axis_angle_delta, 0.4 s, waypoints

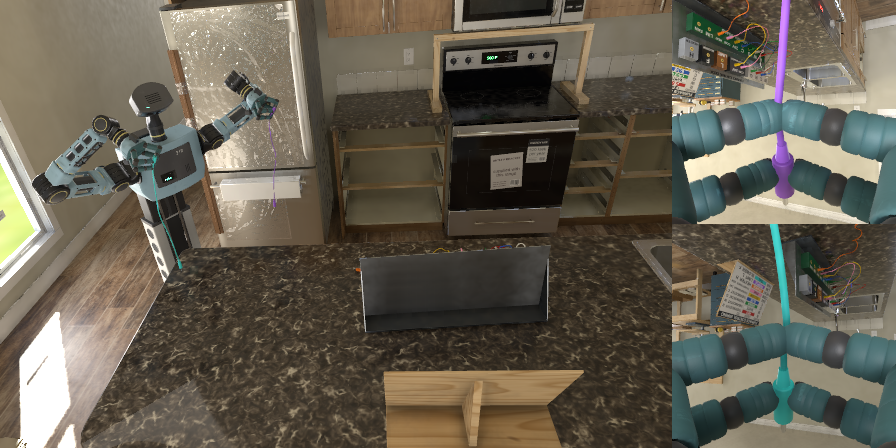R 461 -233 485, 79 21 -58, -26 97 0, 0, tips 19 -4 108, 19 6 108, -19 9 107, -19 -10 107. L 462 306 482, 81 13 -57, -17 99 -1, 0, tips 19 4 107, 19 -6 107, -19 -10 106, -19 10 106. Base. Camera 1923 -898 1146, -59 60 -54, 75 66 -8

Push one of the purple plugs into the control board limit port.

right position: -0.1 0.0 0.0; gripper: 0.0; thumb: 0.0 1.2 -1.1; index: 0.0 -1.9 -1.9; middle: 0.0 -1.8 -1.6; ring: 0.0 1.8 -1.6
left position: 0.0 0.0 0.0; thumb: 0.0 -1.2 -1.1; index: 0.0 1.8 -1.8; middle: 0.0 1.6 -1.4; ring: 0.0 -1.7 -1.5
base: 0.5 1.9 -1.4
